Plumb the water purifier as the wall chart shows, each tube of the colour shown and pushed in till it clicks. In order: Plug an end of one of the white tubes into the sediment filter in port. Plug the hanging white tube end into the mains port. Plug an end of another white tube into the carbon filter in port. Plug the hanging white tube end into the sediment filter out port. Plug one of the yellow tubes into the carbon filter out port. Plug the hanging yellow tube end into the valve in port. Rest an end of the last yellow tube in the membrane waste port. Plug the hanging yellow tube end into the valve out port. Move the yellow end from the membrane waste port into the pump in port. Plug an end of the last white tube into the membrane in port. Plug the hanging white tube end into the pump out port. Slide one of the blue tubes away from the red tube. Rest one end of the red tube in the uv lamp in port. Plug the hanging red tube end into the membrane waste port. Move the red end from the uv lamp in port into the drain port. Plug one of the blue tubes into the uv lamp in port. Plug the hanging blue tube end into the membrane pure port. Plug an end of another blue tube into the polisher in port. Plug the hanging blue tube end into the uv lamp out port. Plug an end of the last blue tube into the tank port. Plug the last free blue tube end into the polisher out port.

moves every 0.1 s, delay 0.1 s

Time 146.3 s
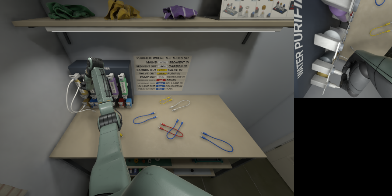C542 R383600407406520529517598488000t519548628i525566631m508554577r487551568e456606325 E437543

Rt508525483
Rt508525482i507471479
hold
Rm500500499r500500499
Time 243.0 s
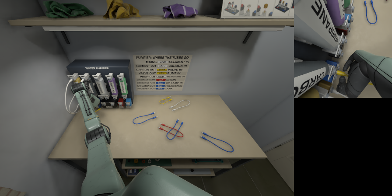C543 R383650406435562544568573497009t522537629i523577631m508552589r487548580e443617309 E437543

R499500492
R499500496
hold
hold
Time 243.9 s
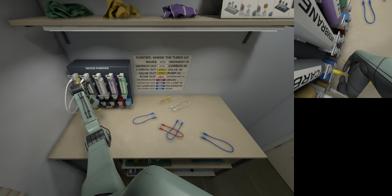C543 R383650403435562544568573497004t522539629i524572631m508552589r487548580e443620307 E437543

Ri500495500
Rt500502500i500495500
Rt500504500i501495500
Rt500504500i501495500
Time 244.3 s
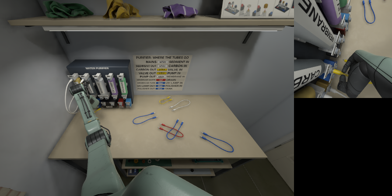C543 R383650403435562544568573497000t522541629i524567631m508552589r487548580e443620307 E437543

Rt500505500i500500499
Rt500501499i500498499
Rt501511494i502488493m500500498r500500498
Rt503521487i505478486m500500496r500500496
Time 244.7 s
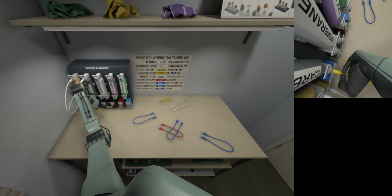C543 R383650403435562544568573497000t522544629i525566631m508552589r487548580e443620307 E437543

Rt505528481i507473479
Ri506474480m500500496r500500496
Rt504524484i505477483m500500496r500500497
Rt504523486i505479485m500500496r500500497
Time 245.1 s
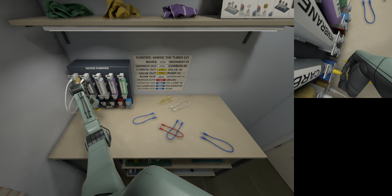C543 R383650403435562544568573497000t522545628i525563630m508552585r487548575e443620307 E437543

Rt504525484i505477483m500500496r500501497
Rt505528481i506474480m500500496r500501497
Rm500500496r500501497
Rm500501497r500501497
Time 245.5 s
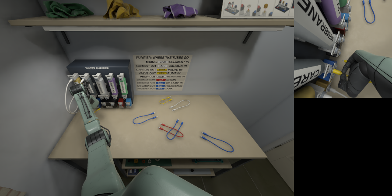C543 R383650403435562544568573497000t522546628i525563630m508553579r487549571e443621307 E437543

R501499504t506526483i506476482m500501498
R500499508m500501499r500501498
R501498512t506527481i506475480r500502499
R501497517
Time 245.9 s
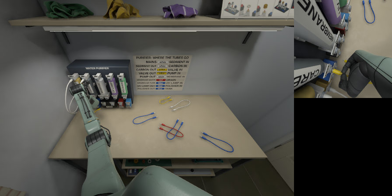C543 R383650403435562544568573497000t521547628i525563630m508554576r486551568e443620308 E437543

R501496520t506527482
R503495521i506474481
R504496523
R504499524
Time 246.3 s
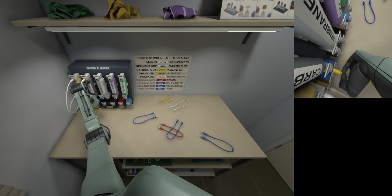C543 R383650405435563544568573496000t520547628i525563630m508554576r486552567e443618310 E437543

hold
R503498524
R503497524
hold
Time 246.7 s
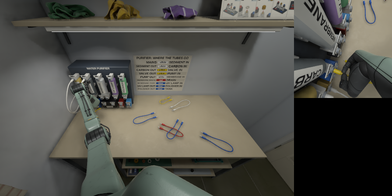C542 R383651407436562544568573497000t519547627i525564630m508554576r486552567e443618311 E437543

R501496520
hold
R500496520
R500496516
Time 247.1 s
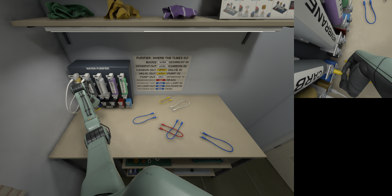C542 R383651406435562544568573497000t519548627i525564630m508554576r486552567e443618311 E437543

R500497510
R501498504
R501499498
R500500496
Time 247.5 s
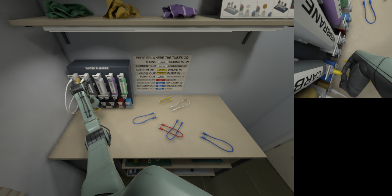C543 R383650404435562545568573497000t520547628i525563631m508554576r486552567e443620307 E437543

R499499496i506474479
Rt507524484i506476482m500500499r500500499
R498499497t506522486i505478484
Rt507525483i506476481
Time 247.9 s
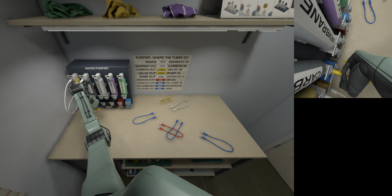C543 R383650403435562544568573497000t519547628i525562631m508554575r486552567e443620307 E437543

Rt507527481i506474479
R499499496r500500501
R499500496m500500501
hold
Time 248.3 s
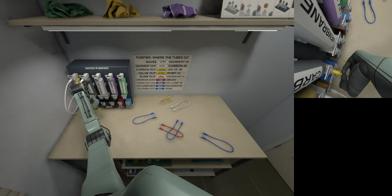C543 R383650403435562544568573496000t519547628i525563631m509554575r486552567e443620307 E437543

R499499496
R500499497
hold
hold
R500499499
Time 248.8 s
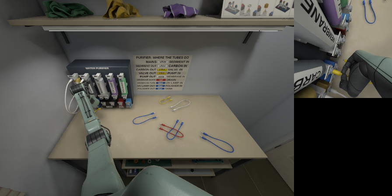C543 R383651403435562544568573497000t519547628i525563631m508554576r486552567e443620307 E437543

hold
hold
hold
R500500500
hold
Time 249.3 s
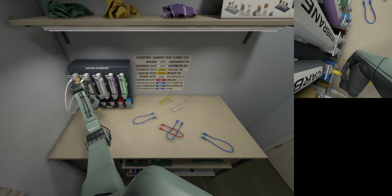C543 R383650404435562544568573497000t519547628i525563631m508554576r486552567e443620307 E437543

hold
hold
R500499499t508526482i506475480
R500499498t506517489i504485488m500499503r500498503
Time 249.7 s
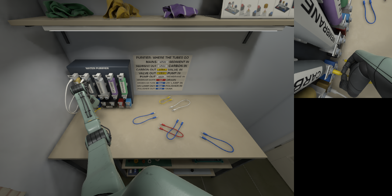C543 R383650404435562544568573497000t519547628i525563631m508554576r486552567e443620307 E437543

R499500497t504499498i500504497m500498509r500499506
Rt503486500i498517499m500499507r500496509
Rt503483501i498519500m499500505r500497508
Rt501485501i498515501m499500503r500499506
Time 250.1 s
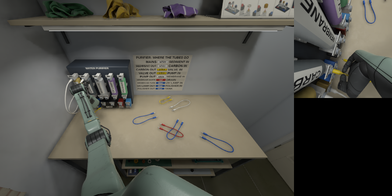C543 R383651403435562544568573497005t522539628i524573629m508552584r487548575e443620307 E437543

Rt500495501i499504501m500500506
R500500500t500501500
hold
Rt500501500
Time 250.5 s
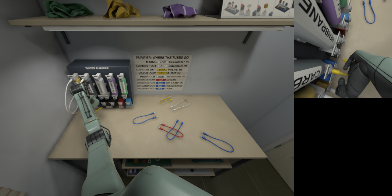C543 R383650403435562544568573497017t522531629i523582631m508552589r487548579e443620307 E437543

hold
hold
hold
R503497499
R507495497
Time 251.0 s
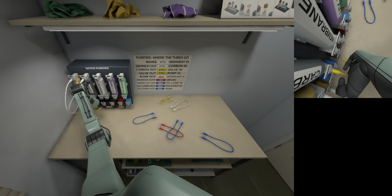C543 R383650403435562544568573497016t522531629i523581631m508552590r487548580e443621307 E437543

R515494494499499502500
R523497490497497505500
R532507487495494509500
R536518484494492512500
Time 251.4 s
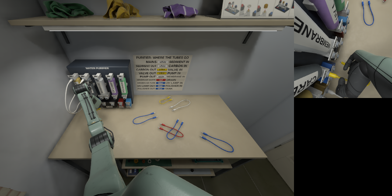C543 R391649399431560540564577497016t522531629i523581631m508552590r487548580e452628305 E437543

R536527484493492514500
R532529486493492513500
R523523490495493510500
R513514494497496506500
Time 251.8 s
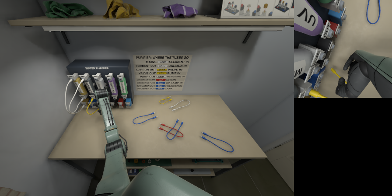C543 R403658393418550528550586495016t522531629i523581631m508552590r487548580e464638301 E437543

R506507497498498502500
hold
hold
hold
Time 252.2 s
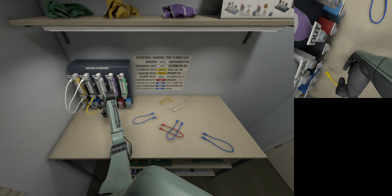C543 R407662391414546523546589495016t522531629i523581631m508552590r487548580e468641300 E437543

hold
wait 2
R499500500498502504500
R498501500495505508500
R498503500490509513500
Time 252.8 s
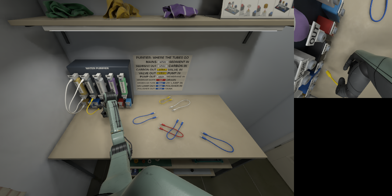C543 R406662391412542524540591490016t522531629i523581631m508552590r487548580e469641300 E437543

R497503500487512517500
R496504500485513520500
R496505500484513522500
R496507501484513522500
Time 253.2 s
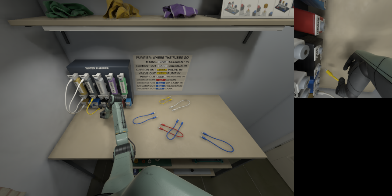C543 R405663391409525533513594467016t522531629i523581631m508552590r487548580e472642299 E437543

R496509503484513522500
R496511505484513522500
R498514506485511520500
R499512505489508515500
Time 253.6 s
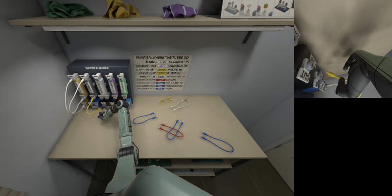C543 R403666394412505548475581446016t522531629i523581631m508552590r487548580e477645297 E437543

R499508504493506510500
R499504502
R500502500499500501500
hold
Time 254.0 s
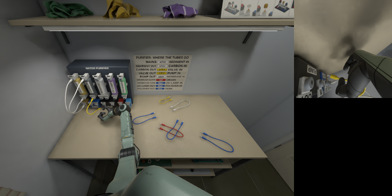C543 R403669395416499554462571442016t522531629i523581631m508552590r487548580e478646296 E437543

R500500500500500500500
hold
hold
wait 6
R495501505502499498500
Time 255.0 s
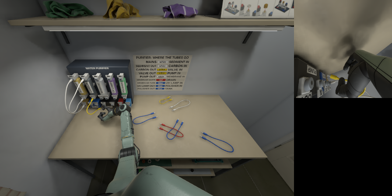C543 R403669395415499553462571441016t522531629i523581631m508552590r487548580e478646296 E437543

R491503511504497495500
R488504515506496494500
R486504515506496494500
R485502512504497495500
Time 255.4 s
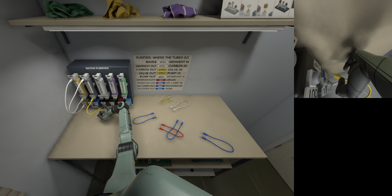C543 R398671400413501549469578445016t522531629i523581631m508552590r487548580e476641301 E437543

R486500507502499497500
R488499504
R491498502500500499500
R495499501
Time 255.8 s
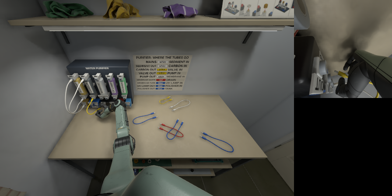C543 R392671403412502548473580447016t522531629i523581631m508552590r487548580e472636306 E437543

hold
hold
hold
Rt500503500i501496500
Rt500504500i501495500
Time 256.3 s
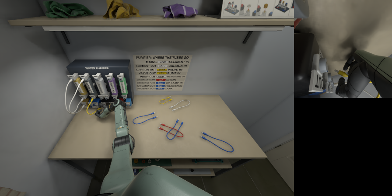C543 R392671403412503548474580446016t522532629i523581631m508552590r487548580e471635307 E437543

Rt500504500i501495500
Rt500503500i500495500
Ri500495500
Rt500502500i501495500
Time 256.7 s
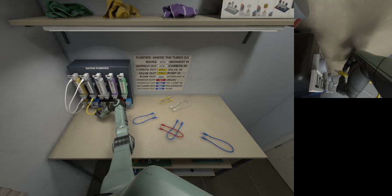C543 R392671403412503548474580446008t523536629i524574631m508552590r487548580e471635307 E437543

Rt500502500i501495500
Rt500503500i501495500
Rt499503500i500495500
Rt500503498i500495498m500500499
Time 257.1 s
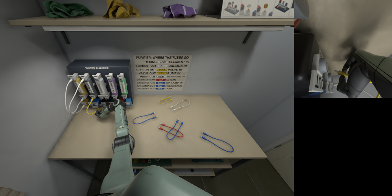C543 R392671403412503548474580446003t522538629i525569631m508552590r487548580e471635307 E437543

Rt502515492i503486491m500500497r500500497
Rt504524485i505478483m500499496r500500496
Rt504526484i504476482m500500496
Rt505526486i502475483m500500496r500500497
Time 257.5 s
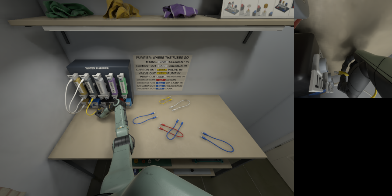C543 R392671403412503548474580446000t521541626i527566629m508552586r487549576e471635307 E437543

Rm500500496r500500497
Rm500500496r500500497
Ri506475482m500500496r500501497
Rt506526485m500500496r500501497
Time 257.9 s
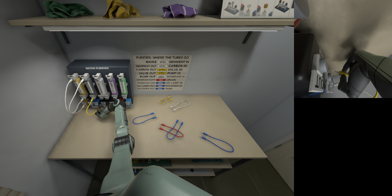C543 R392671403412503548474580446000t521542627i525566630m508552581r487549573e471635307 E437543

hold
Rm500501497r500501497
hold
hold
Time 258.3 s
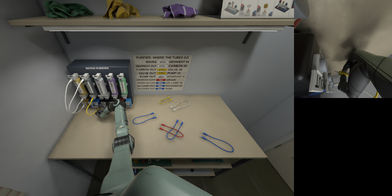C543 R392671403412503548474580446000t521542627i525567630m508553576r486550569e471635307 E437543

R500498495500500498500m500501499r500501499
R499495489500499495500
R497489481501497489500
R496484476502496483500
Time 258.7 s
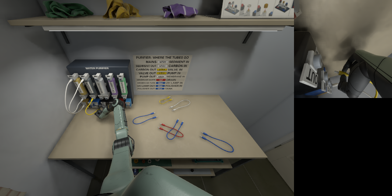C543 R391669400412508546479582446000t521542627i525567630m508554576r486551568e471637305 E437543

R495486479506493480500
R492492485511490480500
R482501494517490486500
R472509502522490493500
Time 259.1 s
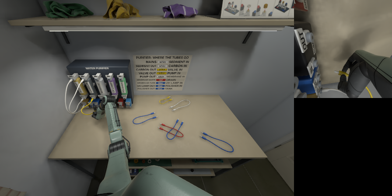C543 R387666392412527539511591461000t522542627i525566630m508554575r486551568e464639301 E437543

R466513506522491499500
R464511509520493503500
R470507511515496504500
R479503512510498503500
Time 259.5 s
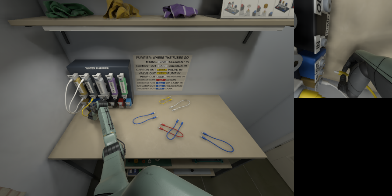C543 R374670395408516535513598487000t522542627i525567630m508554575r486551568e460639298 E437543

R489502510505499501500
R496501508t504527484i506474481
R499500505501500500500
hold
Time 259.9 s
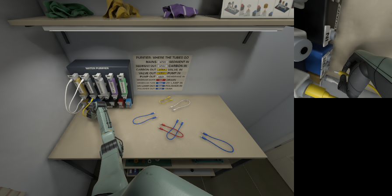C543 R369670399407513534511599494000t521542627i525567630m508554575r486551568e457636301 E437543

hold
hold
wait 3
R500501505
R501501510499501500500
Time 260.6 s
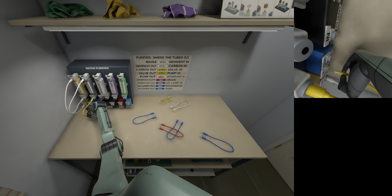C543 R369670399407512534511599494000t521542627i525567630m508554575r486551568e457635302 E437543

R501501512
R501502510
R500500507
R500499505
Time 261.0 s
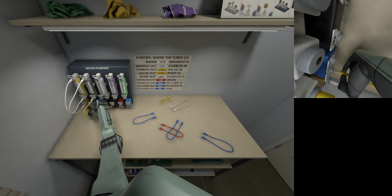C543 R370671404407513535511599493000t521542627i525567630m508554575r486551568e456631305 E437543

R500500503
hold
hold
hold
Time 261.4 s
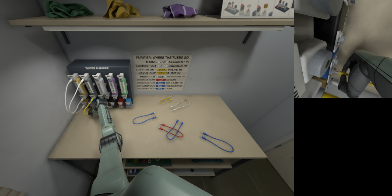C543 R370671405407513535511599493000t521542627i525567630m508554575r486551568e456630306 E437543

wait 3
R499498500499503499500
R499497500498506499500
R499496499497507499500
R499496500497507499500
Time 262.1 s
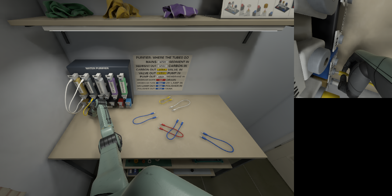C543 R370670405409514538512599491000t521542627i525567630m508554575r486551568e456630305 E437543

R499497502
R500499504
R501498506
R502497508
